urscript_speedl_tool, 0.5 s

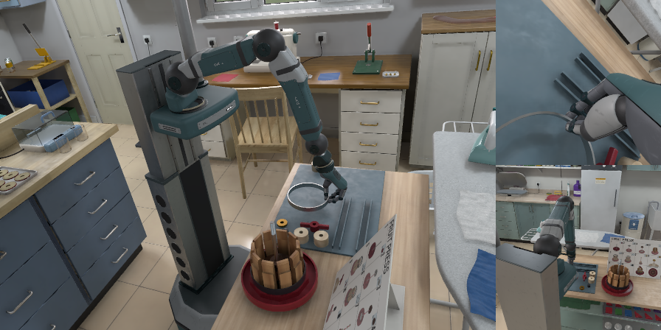R 181 862 1093, -33 94 11, 88 35 -32, 0, tips 15 39 124, 24 51 125, 7 52 125. Base. Camera 1699, -7 53 85, 99 14 0

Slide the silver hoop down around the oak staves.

speedl(in_tool([-0.189, -0.011, -0.159, 0.09, 0.13, 0.30]), a=5)
rq_move(255)
set_thumb([0.000, 0.000, 0.000])
set_index([0.000, 0.000, 0.000])
set_middle([0.000, 0.000, 0.000])
set_base([0.000, 0.000, 0.000])
